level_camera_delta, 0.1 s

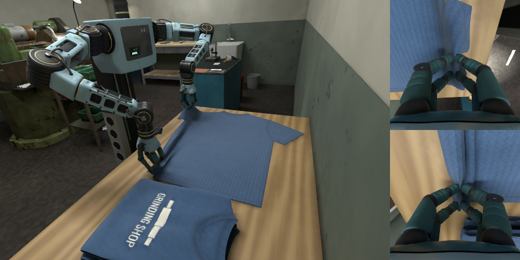R -202 494 652, -5 100 2, 92 5 -40, 0, tips 19 1 130, 19 17 130, -19 17 130, -19 1 129. L -64 441 1113, -5 100 2, -91 -5 40, 0, tips 19 5 132, 19 -10 132, -19 -9 132, -19 7 132. Base. Camera 536, -3 47 88, 100 6 0

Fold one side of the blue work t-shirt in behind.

R510493495501500502500t500520487i500469483m500471484r500526479 L529481487501500502500t500475485i500535478m500535477r500466476
